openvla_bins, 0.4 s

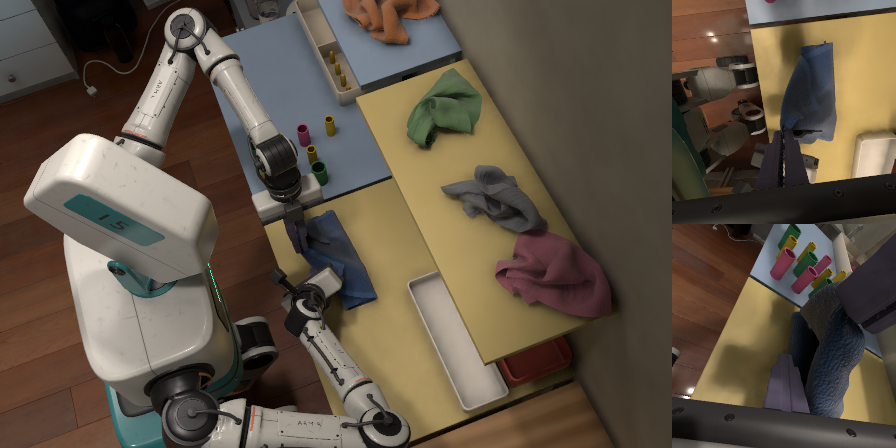R -34 87 1650, 11 -38 92, 77 -55 -32, 0. L -75 43 1518, 13 64 75, 92 -36 15, 4. Base. Camera 1515, -9 -47 -88

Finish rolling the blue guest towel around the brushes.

128 128 128 128 128 128 0 117 140 140 127 123 131 0 128 128 128
